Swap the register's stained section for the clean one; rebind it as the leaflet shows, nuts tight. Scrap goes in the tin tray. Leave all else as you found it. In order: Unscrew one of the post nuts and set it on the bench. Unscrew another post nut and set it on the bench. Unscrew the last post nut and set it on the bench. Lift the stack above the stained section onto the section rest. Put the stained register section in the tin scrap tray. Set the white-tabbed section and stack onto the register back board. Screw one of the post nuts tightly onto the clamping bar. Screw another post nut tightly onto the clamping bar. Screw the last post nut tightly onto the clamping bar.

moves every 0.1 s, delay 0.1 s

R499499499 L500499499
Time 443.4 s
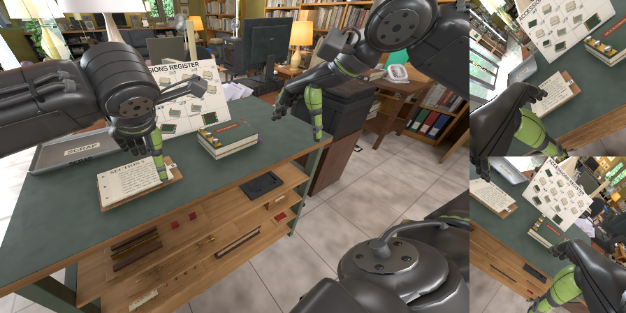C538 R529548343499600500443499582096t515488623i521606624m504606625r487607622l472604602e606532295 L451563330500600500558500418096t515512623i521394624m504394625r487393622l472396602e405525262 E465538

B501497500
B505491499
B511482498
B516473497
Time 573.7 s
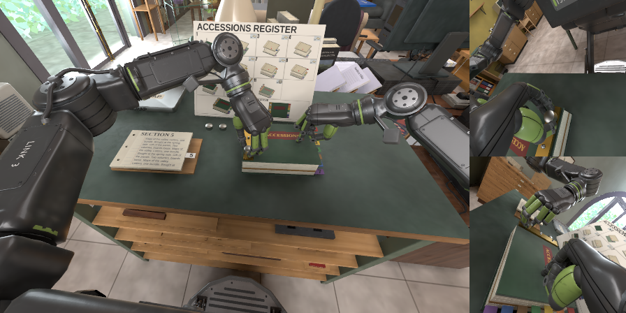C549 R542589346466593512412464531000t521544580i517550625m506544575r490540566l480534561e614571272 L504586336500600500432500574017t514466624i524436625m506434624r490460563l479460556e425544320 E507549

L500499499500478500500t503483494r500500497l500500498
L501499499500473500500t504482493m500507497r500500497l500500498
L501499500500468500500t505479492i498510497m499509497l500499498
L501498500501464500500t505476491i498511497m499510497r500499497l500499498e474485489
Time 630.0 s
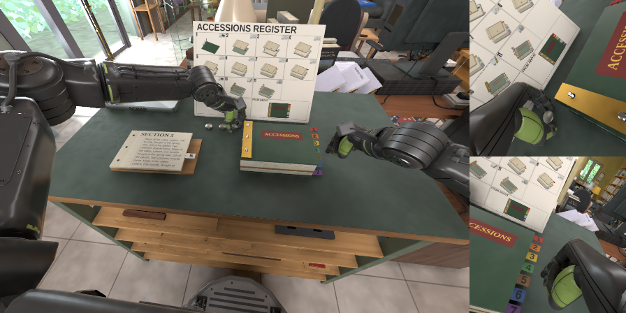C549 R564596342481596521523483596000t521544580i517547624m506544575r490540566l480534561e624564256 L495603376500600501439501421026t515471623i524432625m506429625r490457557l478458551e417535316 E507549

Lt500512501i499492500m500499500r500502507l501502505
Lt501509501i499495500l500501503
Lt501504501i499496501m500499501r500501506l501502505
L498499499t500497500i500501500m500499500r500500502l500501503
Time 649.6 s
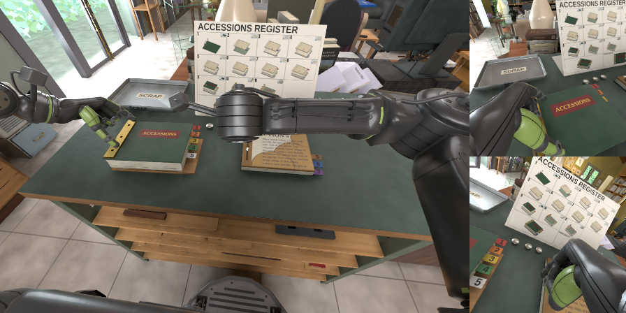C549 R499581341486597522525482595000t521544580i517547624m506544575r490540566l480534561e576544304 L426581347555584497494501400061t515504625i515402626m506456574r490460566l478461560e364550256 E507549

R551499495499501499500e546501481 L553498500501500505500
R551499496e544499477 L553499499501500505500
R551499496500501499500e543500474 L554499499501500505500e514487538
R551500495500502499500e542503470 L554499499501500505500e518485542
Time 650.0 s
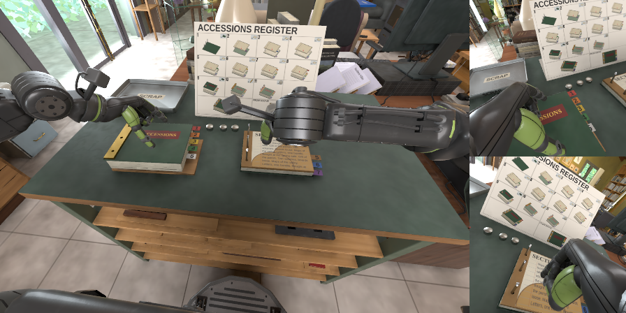C549 R521582340488597521526482595000t521544580i517547624m506544575r490540566l480534561e596545294 L449582348548588498493501400061t515504625i515402626m506456574r490460566l478461560e368546271 E507549

R551499495e541502466 L554498500501500505500
R551499495499501499500 L553499500501500505500
R550499495 L553499500501500505500
R550499496 L553499499501500505500
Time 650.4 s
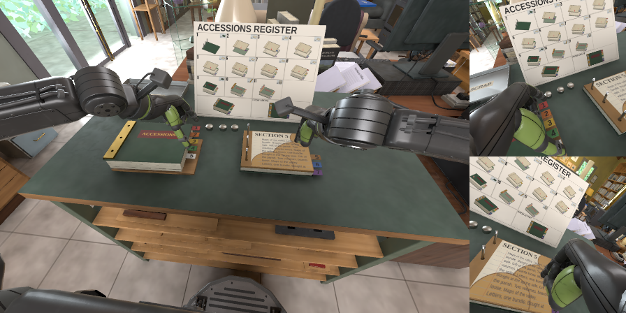C549 R540582338489597521527482595000t521544580i517547624m506544575r490540566l480534561e609546282 L469582348542591499492502400061t515504625i515402626m506456574r490460566l478461560e376541286 E507549

R550499496500501500500 L552498500501500505500e544485542
R544504495 L547503500501501505500e544487536
R535511496500501499500 L539510499501501504500e538494528
R521518498 L526519499500500502500
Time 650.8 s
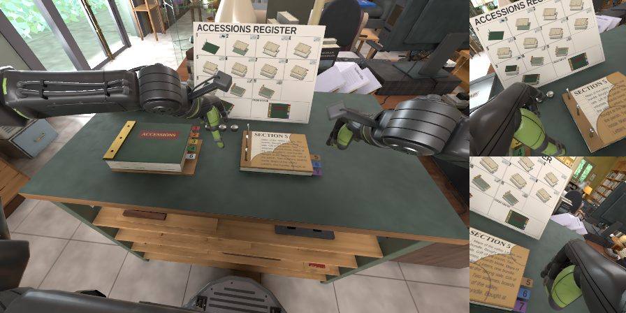C549 R561584337490597521528482594000t521544580i517547624m506544575r490540566l480534561e623549260 L492584348534594499491503400061t515504625i515402626m506456574r490460566l478461560e397535306 E507549

R506526499 L512526500
R497528500 L502529500
R495525500 L500526499
R497516499 L501516499
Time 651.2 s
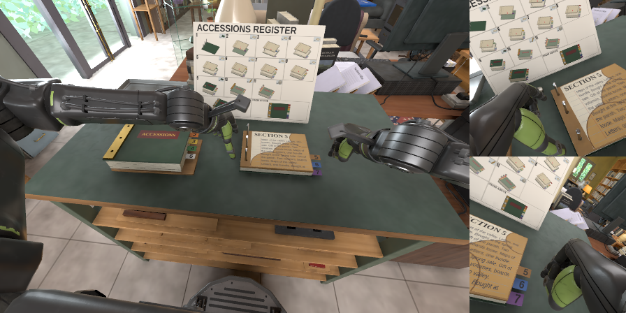C549 R563596337490597521528483594000t521544580i517547624m506544575r490540566l480534561e624554258 L496596349534594499491502400061t515504625i515402626m506456574r490460566l478461560e402541310 E507549

R499506499 L500506499
hold
R499499499 L499499499
hold
hold
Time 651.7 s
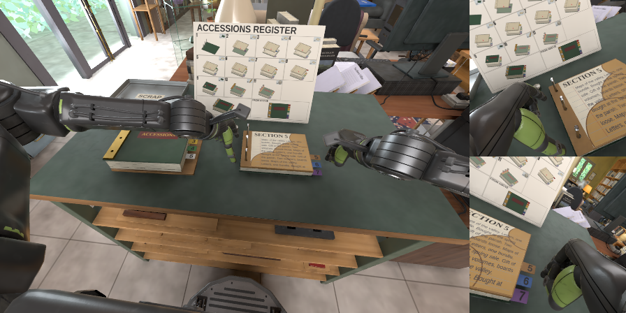C549 R562598337490597521528482594000t521544580i517547624m506544575r490540566l480534561e624555259 L496598349534594499491502400061t515504625i515402626m506456574r490460566l478461560e402542310 E507549

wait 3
R496502499 L503503499
R492505500499500500500e497499508 L507506499
R491504500 L508505498500499500500
R492501499 L507501498499498500500
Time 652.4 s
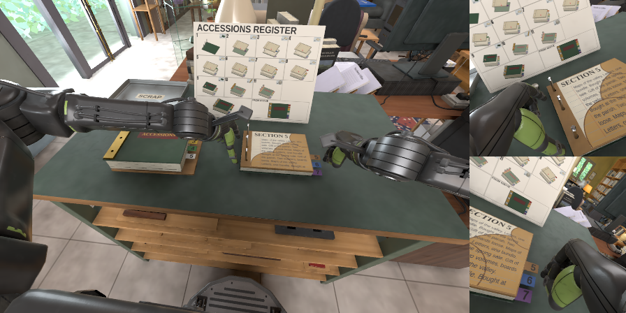C549 R560600337490597520528483594000t521544580i517547624m506544575r490540566l480534561e623555261 L498600349534594499491502400061t515504625i515402626m506456574r490460566l478461560e404543312 E507549

R493500498 L507498497499498500500e508495504
R494499498 L507498497500498500500
R494498498 Lt504500500
Lt507501500
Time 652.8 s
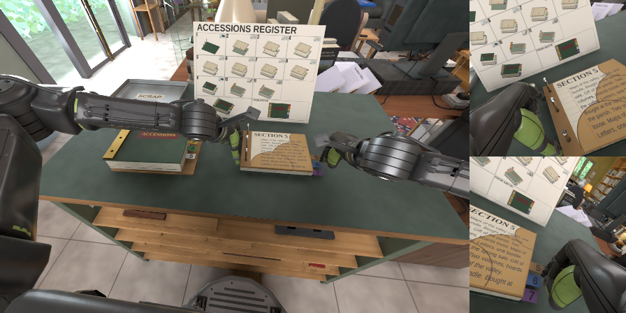C549 R559600336491598520529483594000t521544580i517549625m506544575r490540566l480534561e622555263 L500600348533594500495502400061t509504624i514402625m506456574r490460566l478461560e407542313 E507549

Lt509501500i502500500
L503499498500500499500t510500500
Lt511500501i503500500
L503498497t509498501i502502500
R493499498 L506498496500498499500t506495501i501504501m500500499r500500499l501499499
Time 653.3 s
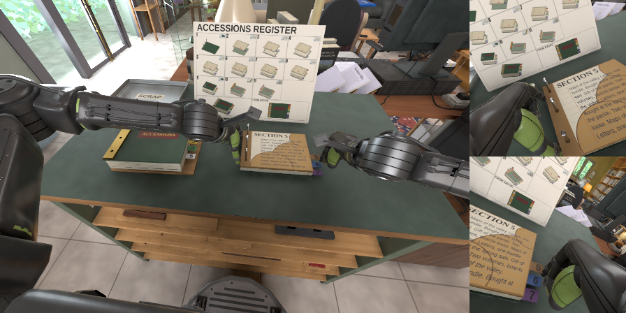C549 R559600336491598520529483594000t521544580i517549625m506544575r490540566l480534561e622555263 L500600348533594499495501400061t510504624i514402625m506456574r490460566l478461560e407542313 E507549

R491499498 L510498496499496499500m500500497r500500498l501499498
R490499497 L512497495498495499500t507495501r500500497
R488499497 L512498495498494499500m500500498l500500498
L511498495499496499500
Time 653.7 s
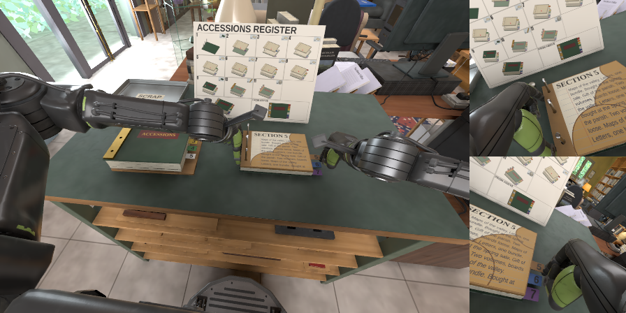C549 R558600336492598520530483594000t521544580i516553626m506544575r490540566l480534561e621555264 L502600348533595500503499400058t499501622i511401624m506456572r490460564l479460557e411542315 E507549

R489499498 L509498496
hold
hold
R489497499 L508496496
R489494499 L508493496
